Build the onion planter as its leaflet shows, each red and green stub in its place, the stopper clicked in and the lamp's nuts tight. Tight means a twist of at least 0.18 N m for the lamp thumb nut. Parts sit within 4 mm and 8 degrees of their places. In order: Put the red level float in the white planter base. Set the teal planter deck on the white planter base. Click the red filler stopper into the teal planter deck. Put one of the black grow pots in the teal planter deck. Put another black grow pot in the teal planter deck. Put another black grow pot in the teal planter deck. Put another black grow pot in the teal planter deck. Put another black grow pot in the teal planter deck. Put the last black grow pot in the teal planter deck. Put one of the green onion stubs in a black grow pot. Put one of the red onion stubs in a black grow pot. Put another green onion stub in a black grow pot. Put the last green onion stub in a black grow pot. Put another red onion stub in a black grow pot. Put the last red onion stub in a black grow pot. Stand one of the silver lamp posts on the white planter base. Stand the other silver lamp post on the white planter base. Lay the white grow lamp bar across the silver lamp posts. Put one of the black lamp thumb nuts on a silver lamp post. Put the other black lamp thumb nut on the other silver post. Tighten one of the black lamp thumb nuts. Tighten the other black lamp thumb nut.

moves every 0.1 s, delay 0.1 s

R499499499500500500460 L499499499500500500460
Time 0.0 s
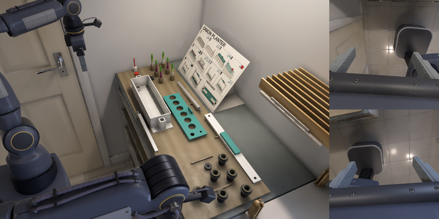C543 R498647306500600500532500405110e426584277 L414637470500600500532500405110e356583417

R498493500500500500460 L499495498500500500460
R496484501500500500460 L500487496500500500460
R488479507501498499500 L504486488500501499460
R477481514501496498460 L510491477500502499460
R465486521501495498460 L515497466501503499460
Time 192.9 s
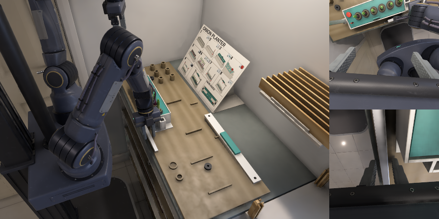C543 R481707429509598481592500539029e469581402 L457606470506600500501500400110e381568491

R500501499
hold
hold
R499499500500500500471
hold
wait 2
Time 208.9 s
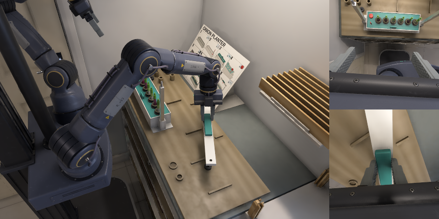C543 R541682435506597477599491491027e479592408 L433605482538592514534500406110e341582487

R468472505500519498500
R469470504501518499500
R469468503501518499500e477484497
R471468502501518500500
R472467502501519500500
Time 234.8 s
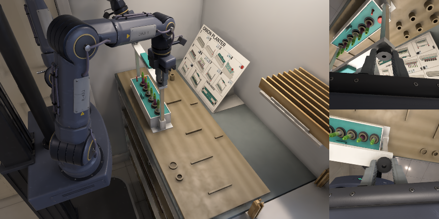C543 R495642444500600502560502420027e445567385 L462641525538591484539499592029e378569491

hold
R500501499500500500514 L499500499500500500514
L499500499500500500512
hold
hold
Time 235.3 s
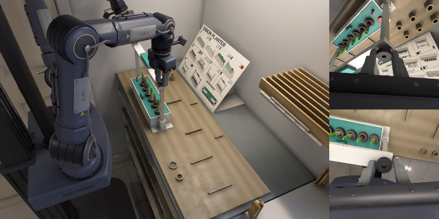C543 R495643444500600502561502420041e445567385 L462641525538591484539499592030e378569491

hold
hold
L499499499501500501500
L499500499503500505500
R499499499499500500500 L500500499504500510500
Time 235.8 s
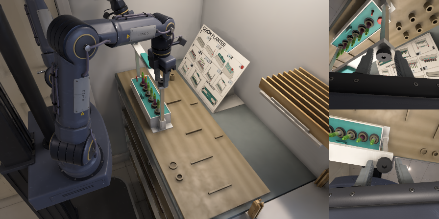C543 R495643444500600502561502420041e445567385 L462642525537592485539499592041e378569491

L500500499505500513500
R499498499 L499500499505500514500
R499498498 L499499499506500513500
R499498498499500500500 L499499498506500514500
L499499498505500514500
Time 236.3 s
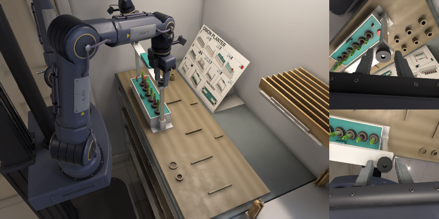C543 R495642444500600501561501420041e444567386 L462642525515599494539499592041e385568492

R500499499499496500500 L499499499505499513500
R499499499500478499500 L499499499503498508500
R499499499500457499500 L499500499501497503500
R499499498500446500500 L498500499500496500500
R499499498500446500500e508501495 L499500499500495500500
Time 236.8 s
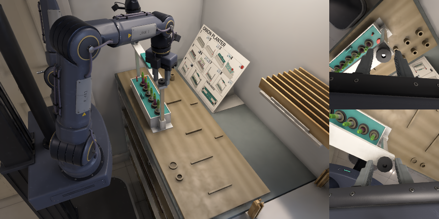C543 R495642444500600500587500451041e446567384 L462642525500600500536500593041e393569492

R499500499500444500500 L499499499500495500500
R499500499500445500500 L499499499500495500500
R500499499500444500500 L499499499500495500500
R500499499500444500500 L500499498500495500500
R499499499500445500500 L500499498500496500500
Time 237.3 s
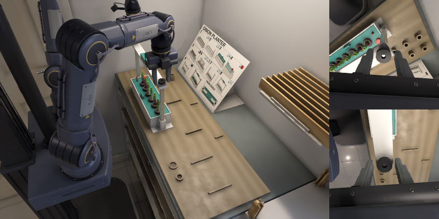C543 R495642444500600500588500547041e451567381 L462642525500600500528501596041e393568492

R499500499500444500500 L499499499500495500500
R499500499500444500500 L499499499500495500500
R499500499500447500500e505502497 L499499499501495499500
R499499499500467500500
L499499499500499500500
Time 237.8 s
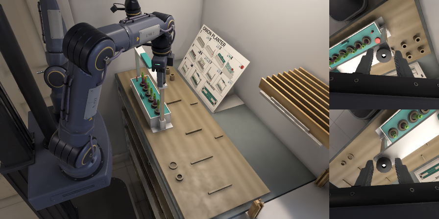C543 R495642444500600500513500599041e455569378 L462642525500600500519500598041e392568492

hold
R500500499501500500460 L500500499500500500460
hold
R499499498500500500500
hold
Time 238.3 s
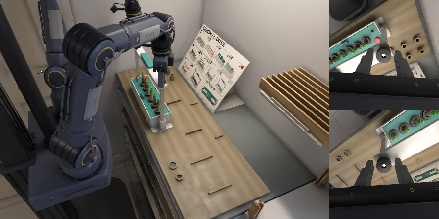C543 R495642444500600500508500600037e455569378 L462642525500600500519500598041e392569492

L499499499
hold
R499499499500504500500 L499499499500504500500
R499499499500522500500 L499499499500523500500
R499499499500542500500 L499499499500544500500
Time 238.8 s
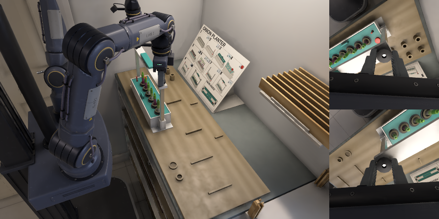C543 R495642444500600500513500599028e455569378 L462642525500600500524500597028e392569492

R499499499500552500500 L499499499500555500500
R499499499500553500500 L499499499500556500500
R499499499500554500500 L499499499500556500500
R499499499500554500500e490498508 L499499499500556500500
R499499499500555500500 L499499499501558500500
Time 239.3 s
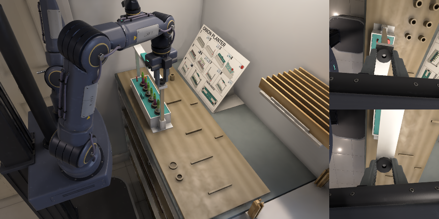C543 R495642444500600500587500549028e452568380 L462642525500600500594500534028e392569493

R499499499500553500500 L499499499501556500500
R499499498500554500500 L499499499500557500500
R499500498500555500500 L499499500500557500500
R499500499500555500500 L499499499501557500500
R499500499500555500500e489499512 L499499499501557500500
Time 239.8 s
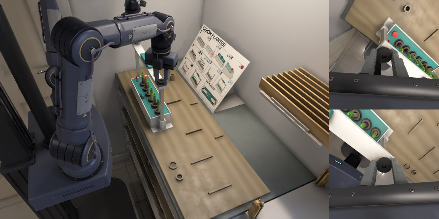C543 R495642444500600500589500454028e447567383 L462642525500600499578500437028e391569494

R499499499500553500500 L499499499501557500500
R499499499500555500500 L499499500500558500500
R499499499500554500500 L499499499501556500500
R499499498500553500500 L499499499501556500500
R499500498500555500500 L499499499501558500500
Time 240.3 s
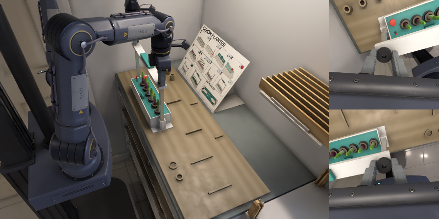C543 R495642444500600500513500401028e442567388 L462642525500600500488500401028e391569495

R499500499500555501500e487502515 L499499499500558500500
R499500499500554501500 L500499499500557500500
R499500499500554500500 L500499499500557500500
R499499499500554500500 L499499499500557500500
R499499499500554500500 L499499499500556499500
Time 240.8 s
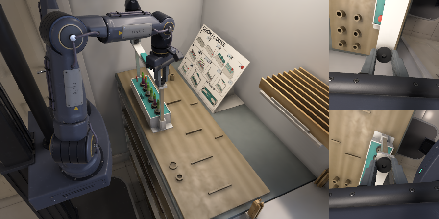C543 R495642444500600500424500435028e435567395 L462642525500600500408500460028e391570496

R499499499500553500500e485506520 L499499499500556499500
R499500499500554500500 L499499499500557500500
R499500499500554500500 L499499499500557500500
R499499498500550500500 L499499499500552500500
R499499498500533500500 L499499498500534500500
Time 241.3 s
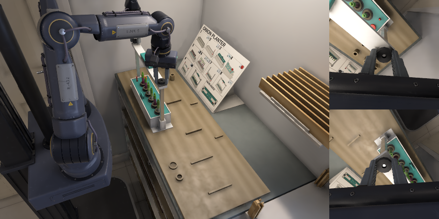C543 R495642444500600500403500525028e428570405 L462642525500600500417500556028e390570497

L499499498500513500500
hold
hold
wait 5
R499500498500501500514 L499499499500500500514
R499500498500501500513 L499499499500500500513
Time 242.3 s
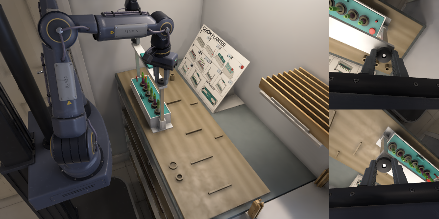C543 R495642444500600500410500543028e426572407 L462642525500600500430500572028e390570497

hold
hold
hold
hold
R500499498500487500500 L500499498500489500500
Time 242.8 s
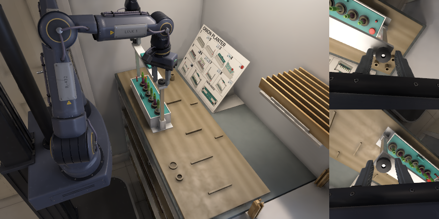C543 R495642444500600500410500544041e426572407 L462642525500600500430500572041e390570497

R500499498500465500500 L500499498500469500500
R500499498500449500500 L500499498500455500500
R499499499500443500500 L499499498501449500500
R499499499500443500500 L499499499501449500500
R499499499500443500500 L499499499500449500500
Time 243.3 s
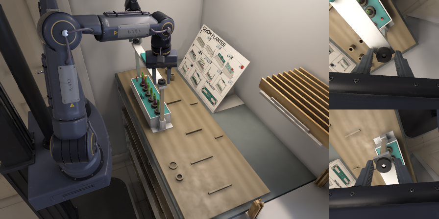C543 R495642444500600500402500482041e431569400 L462642525500600500403500524041e390570496

R499499498500442500500e514497486 L500499499500448500500
R500499498500444500500 L500499498500449500500
R499500499500443500500 L499499499500448500500
R499499499500444501500 L499499499500449500500
R499499499500442501500 L499499499500448500500
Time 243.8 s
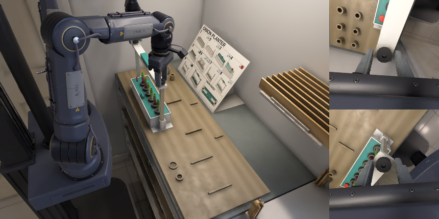C543 R495642444500600500465500406041e438567392 L462642525500600500423500437041e390570496

R500499498500442500500 L499499498500448500500
R499500498500442500500 L500499498500448500500
R499500499500443500500e509500492 L499499499500449500500
R500500499500443500500 L499499499500449500500
R500499499500444500500 L499500499500449500500
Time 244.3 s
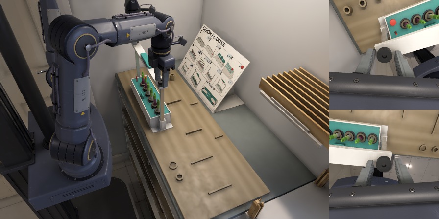C543 R495642444500600499564500423041e445567386 L462642525500600500506500400041e391570495

R499499499500444500500 L500500499500449500500
R499499499500444500500 L499499499500449500500
R499500498500442500500 L499499499500448500500
R499499498500443500500e507501495 L499499498500449500500
R499499499500442500500 L499499498500448500500
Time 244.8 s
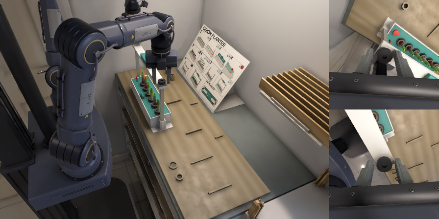C543 R495642444500600500599500514041e450567381 L462642525500600500583500444041e391569494

R499499500500442500500 L499499499500448500500
R500500499500443500500 L499499499500449500500
R500500499500443500500 L500499499500449500500
R499500498500442500500 L500499498500448500500
R499499498500443500500 L499500499500449500500
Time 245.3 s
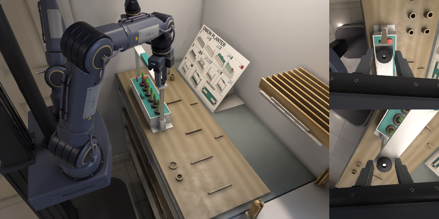C543 R495642444500600500537500593041e454568378 L462642525500600500594500534041e392569493

R499499499500455501500e504502498 L499499499500459500500
R499499499500478500500 L499499499500480500500
R499499500500494500500
R499499499 L499499499501500500500
R499500499500500500460 L499499499501500500460
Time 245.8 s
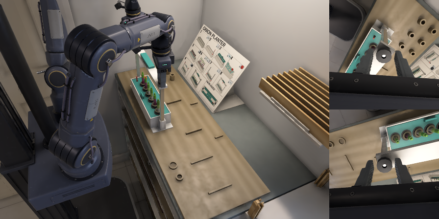C543 R495642444500600500477500597041e456569377 L462642525500600499562501578041e392569493

hold
hold
hold
hold
hold
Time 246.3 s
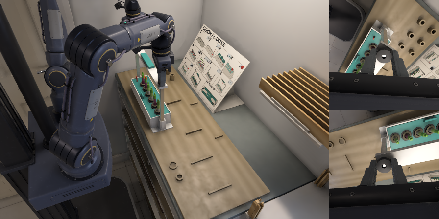C543 R495642444500600500477500597027e456569377 L462642525500600500562500578028e392569493

R500499499501513500500 L499500499500511500500
R500499499501534500500 L499500499500531500500
R499499499500550500500 L499500499500546500500
R499499499500556500500 L499500499500551500500
R499499499500558500500 L499500499500552500500
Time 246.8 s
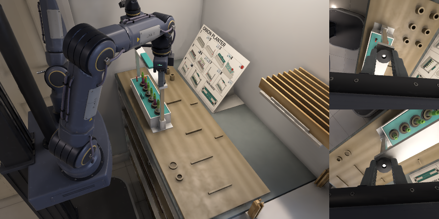C543 R495642444500600500518500598027e455569378 L462642525500600500587500550027e392569493

R499499498500558500500 L499500499500553500500
R499499499500557499500e490497508 L499500499500552500500
R499499499500557500500 L499500499500552500500
R499499499500557500500 L499500499500552501500
R500499499500557500500 L499500499500552501500
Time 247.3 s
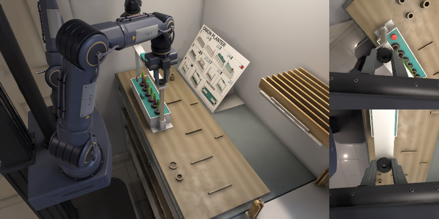C543 R495642444500600500594500535027e450567381 L462642525500600500591500459027e391569494

R500499499499558500500 L499500499500553500500
R499499499499557500500e489499511 L499500499500552500500
R499499498500556500500 L499500499500551500500
R499500498500558500500 L499500499500553500500
R499500498500557500500 L499500499501552500500
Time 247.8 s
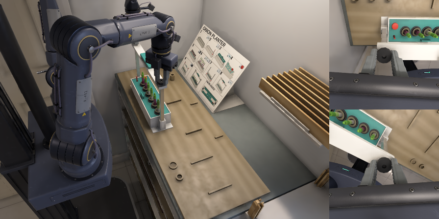C543 R495642444500600500578500438027e446567385 L462642525500600500521500402027e391569495

R499499499499558500500 L499500499501552500500
R499499499499556500500e487501514 L499500499500551500500
R499499499499557500500 L499500500500552500500
R499499499499557500500 L499500499501552500500
R499500498500558500500 L499500499501553500500
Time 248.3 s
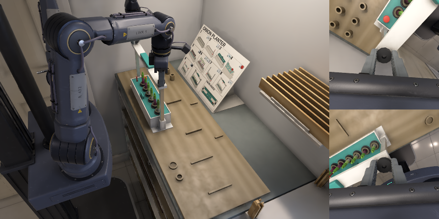C543 R495642444500600500487500401027e440567390 L462642525500600500434500425027e390570496

R499500498500557500500 L499500499501552500500
R499500499499556500500e484505519 L499500500500551500500
R499499499499558500500 L499500499500553500500
R499499499499557500500 L499500499500552500500
R499500498499557500500 L499500499501553500500
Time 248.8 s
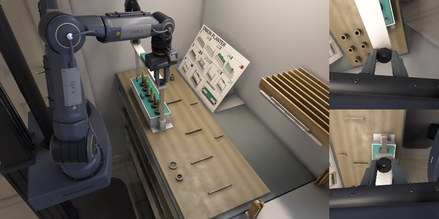C543 R495642444500600501408500460027e433568398 L462642525500600499400500509027e390570497

R499500498499557500500 L500500499501552500500
R499499498500544500500 L499500499500540500500
R499499499500523500500 L499500499500521500500
hold
R499499499500501501500
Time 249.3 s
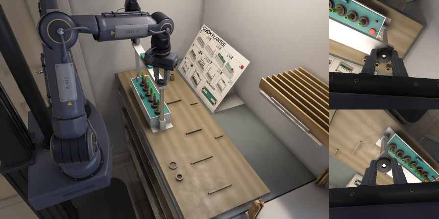C543 R495642444500600500408500540027e427571406 L462642525500600499433500574027e390571497

hold
hold
R499499499500500500514 L500500499500500500515
L500500499500500500514
hold
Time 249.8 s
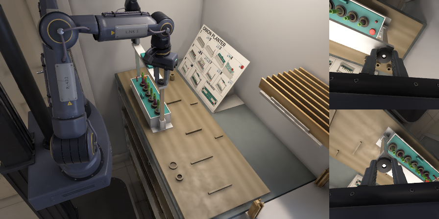C543 R495642444500600500409500541027e427572406 L462642525500600499434500575027e390571497

hold
hold
R499500498
R499500498500488500500 L499498498501488500500
R499500498500467500500 L499498498501467500500
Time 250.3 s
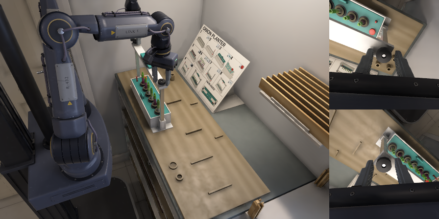C543 R495643444500600500408500540041e427572406 L462643525500600499432500574041e390571497

R499499498500452500500e512493485 L499499498500452500500
R500499498500447500500 L500499498500447500500
R500499499500446500500 L500499499500447500500
R500499499500445500500 L500499499500446500500
R499499498500447500500 L499499499500447500500
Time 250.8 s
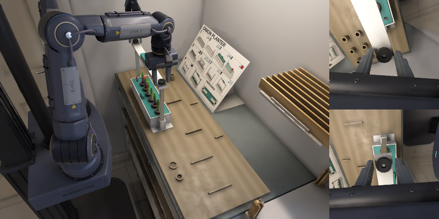C543 R495642444500600500411500454041e433568399 L462643525500600500400500496041e390570497

R499500498500446500500 L499499499500446500500
R499500499500446501500 L499499499500445500500
R499499499500447501500e511499490 L500499498500446500500
R500499499501446500500 L499499499500447500500
R499499499501445500500 L499499498500446500500
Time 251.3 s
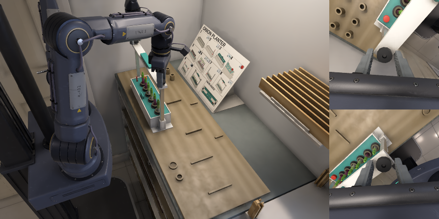C543 R495642444500600499489499401041e440567391 L462642525500600500448500414041e390570496

R499500498500447500500 L499499499500446500500
R499499498500446500500 L500499499500446500500
R500500499500446500500 L499500499500447501500
R499499499500445500500 L499500498500446501500
R499499499500446500500e507501495 L499499499500445500500
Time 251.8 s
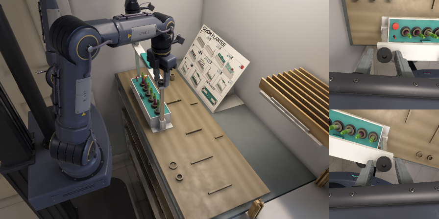C543 R495643444500600500576500435041e446567385 L462643525500600500540500409041e391570495

R499499499500445500500 L499499499500445500500
R499500499500446500500 L499499499500447500500
R500500498500445500500 L500499499500446500500
R500499499500446500500 L500499498501445500500
R499499499500445500500 L499499498501445500500
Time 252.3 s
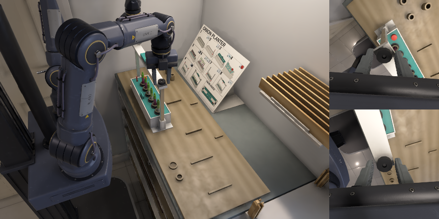C543 R495643444500600500596500527041e450567381 L462642525500600500598500483041e392569494

R499500499500445500500 L499499499500445500500
R499500498500446500500 L499499499500446500500
R499499499501446500500e505501496 L499500499500446500500e503498495
R499499499501446500500 L499500499500446500500
R499499499500446500500 L499499499500446500500
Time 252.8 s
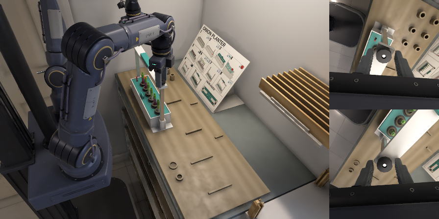C543 R495642444500600500530500595041e454568378 L462643525500600500568501573041e392569493

R500500499500447500500 L499499499500447500500
R499500499500458500500 L499499499501458500500
R499499499500479500500 L500499498501479500500
R499499499500494500500 L499499499
hold
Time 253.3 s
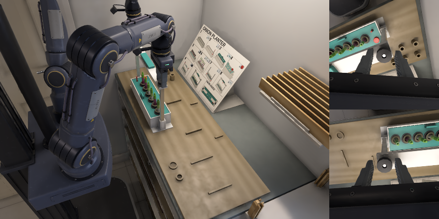C543 R495642444500600500464500593041e457569376 L462642525500600500508500600041e393568491

R499500499500500500460 L499499499500500500460
hold
hold
hold
hold
hold
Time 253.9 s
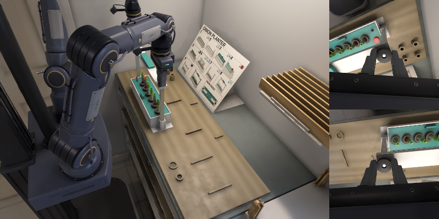C543 R495643444500600500464500593027e457569376 L462642525499600500508500600028e393568491

R499499499501512500500 L499499499500512499500
R499499499501533500500 L499499499500532499500
R499499499500549500500 L499499499500548500500
R499499499500554500500 L499499499500554500500
R500499499500555500500e490497507 L499499499500554500500
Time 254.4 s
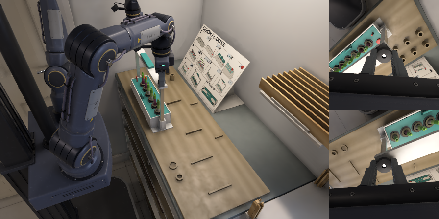C543 R495643444500600500503500600027e456569377 L462642525500600500545500589027e392568492

R500499498500555499500 L499499499500554500500
R499499499500555499500 L499499499500555500500
R499499499500553500500 L499499499500553500500
R500499499500554500500 L499499499500553500500
R500499499499555500500 L499499499500554500500
